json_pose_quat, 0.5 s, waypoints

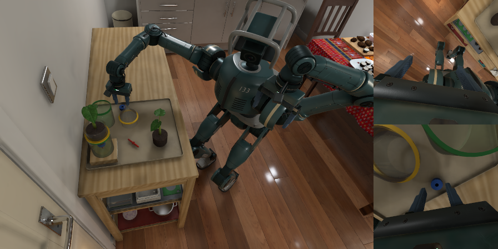R 490 -378 52, 0 -1 -100, 65 -76 0, 48. L 255 243 348, 0 0 -100, 0 -100 0, 110. Base. Camera 830 396 870, -47 -43 -77, -74 67 8
{"right": {"position": [0.490, -0.378, 0.052], "rotation": [0.004, 0.938, 0.346, -0.004], "gripper": 0.048}, "left": {"position": [0.255, 0.243, 0.348], "rotation": [0.000, 1.000, 0.001, 0.000], "gripper": 0.110}, "base": [0.000, 0.000, 0.000]}

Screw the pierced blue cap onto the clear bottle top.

{"right": {"position": [0.493, -0.380, 0.022]}, "base": [-0.001, 0.000, 0.000]}
